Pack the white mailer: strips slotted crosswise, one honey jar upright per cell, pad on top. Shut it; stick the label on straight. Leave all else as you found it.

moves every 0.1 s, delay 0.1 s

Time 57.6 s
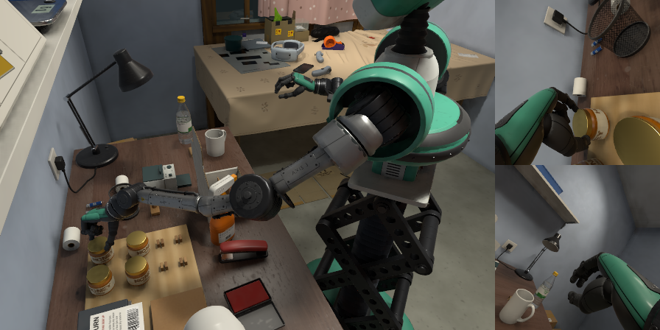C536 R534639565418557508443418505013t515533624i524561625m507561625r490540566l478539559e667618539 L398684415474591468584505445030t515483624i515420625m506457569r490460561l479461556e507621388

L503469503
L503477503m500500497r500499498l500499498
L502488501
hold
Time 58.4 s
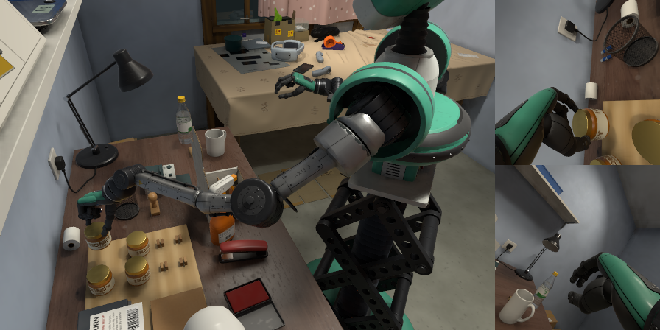C536 R534639565418557508443418505013t515533624i524561625m507561625r490540566l478539559e667618539 L400671416474591468584505445031t515483624i515420625m506456563r490459557l478459551e508620382

L503495503500501500500e500497495
L508489508500503500500
L514480514500505500500
L521471521500506500500
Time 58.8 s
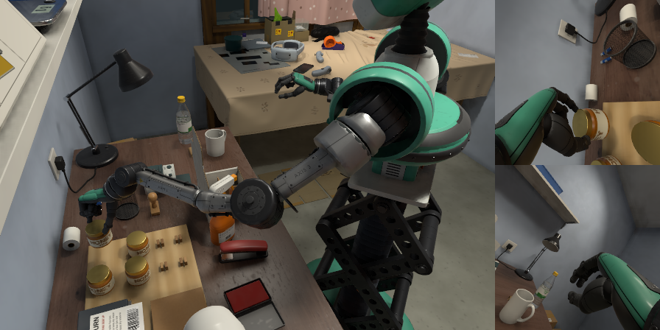C536 R534639565418557508443418505013t515533624i524561625m507561625r490540566l478539559e667617539 L401669418473591469582505444031t515483624i515420625m506455563r490457556l478458551e508619380

L525464526500507500500
L527462528500508500500
L528462528500509500500
L529462528500509499500
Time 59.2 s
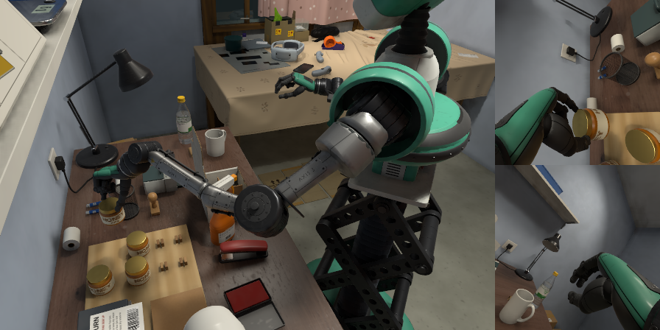C536 R535639565418557508443418505013t515533624i524561625m507561625r490540566l478539559e667617539 L411656428470591472576505435031t515483624i515420625m506455563r490457556l478458551e510618375

L529462529500508499500
L529462529500508499500
L530462529500508499500
L531462529500508500500
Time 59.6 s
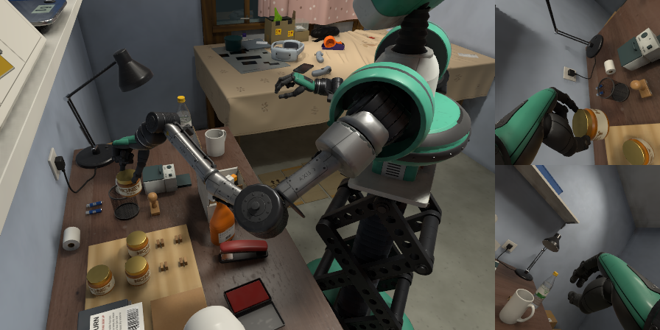C536 R535639565418557508443418505013t515533624i524561625m507561625r490540566l478539559e667617539 L423640440467591475568505427031t515483624i515420625m506455563r490457556l478458551e509616373

L532464529501507500500
L533464529501506499500
L534465529500506499500
L535467529500506500500
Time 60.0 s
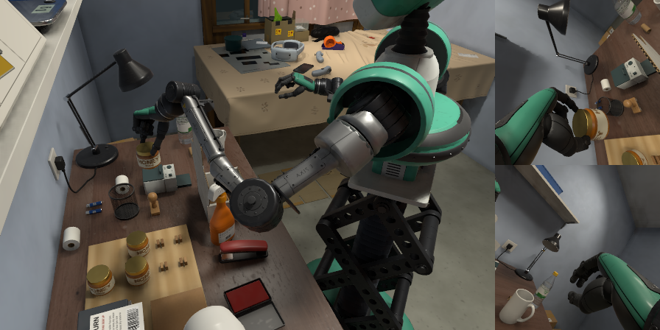C536 R535639565418557508443418505013t515533624i524561625m507561625r490540566l478539559e667618539 L436626452465591479560505420031t515483624i515420625m506455563r490457556l478458551e507614376

L537470528500505500500
L539472528500503499500
L542477528500502499500
L544482528
